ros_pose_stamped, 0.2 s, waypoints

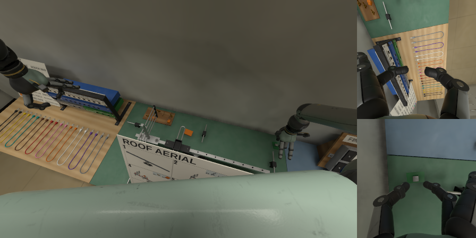R 387 -656 56, -9 -19 -98, -98 21 5, 29, tips 0 -24 145, 23 102 129, 0 22 146, -23 101 130. L 502 480 413, 0 0 -100, -82 57 0, 30, tips 0 25 129, 23 -101 131, 0 -23 131, -23 -103 129. Base. Camera 123 -5 844, 52 -4 -85, -7 -100 0
right_pose: {position: {x: 0.3872, y: -0.6556, z: 0.0563}, orientation: {x: 0.626, y: -0.773, z: 0.047, w: 0.096}}
right_gripper: {position: 0.0287}
right_thumb: {thumb_x: 0.0000, thumb_y: -0.0241, thumb_z: 0.1451}
right_index: {index_x: 0.0230, index_y: 0.1023, index_z: 0.1293}
right_middle: {middle_x: 0.0000, middle_y: 0.0223, middle_z: 0.1465}
right_ring: {ring_x: -0.0230, ring_y: 0.1014, ring_z: 0.1303}
left_pose: {position: {x: 0.5022, y: 0.4804, z: 0.4133}, orientation: {x: -0.463, y: 0.886, z: 0.000, w: 0.000}}
left_gripper: {position: 0.0304}
left_thumb: {thumb_x: 0.0000, thumb_y: 0.0250, thumb_z: 0.1289}
left_index: {index_x: 0.0230, index_y: -0.1007, index_z: 0.1310}
left_middle: {middle_x: 0.0000, middle_y: -0.0231, middle_z: 0.1305}
left_ring: {ring_x: -0.0230, ring_y: -0.1026, ring_z: 0.1290}
base: {forward: 0.0000, left: 0.0000, turn_left: 0.000}

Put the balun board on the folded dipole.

right_pose: {position: {x: 0.3872, y: -0.6557, z: 0.0538}, orientation: {x: 0.626, y: -0.773, z: 0.047, w: 0.096}}
right_thumb: {thumb_x: 0.0000, thumb_y: -0.0240, thumb_z: 0.1452}
right_index: {index_x: 0.0230, index_y: 0.1023, index_z: 0.1294}
right_middle: {middle_x: 0.0000, middle_y: 0.0220, middle_z: 0.1467}
right_ring: {ring_x: -0.0230, ring_y: 0.1034, ring_z: 0.1290}
left_pose: {position: {x: 0.5022, y: 0.4804, z: 0.4135}, orientation: {x: -0.463, y: 0.886, z: 0.000, w: 0.000}}
left_thumb: {thumb_x: 0.0000, thumb_y: 0.0249, thumb_z: 0.1290}
left_index: {index_x: 0.0230, index_y: -0.1025, index_z: 0.1292}
left_middle: {middle_x: 0.0000, middle_y: -0.0232, middle_z: 0.1304}
left_ring: {ring_x: -0.0230, ring_y: -0.1021, ring_z: 0.1293}
base: {forward: 0.0001, left: 0.0000, turn_left: 0.000}
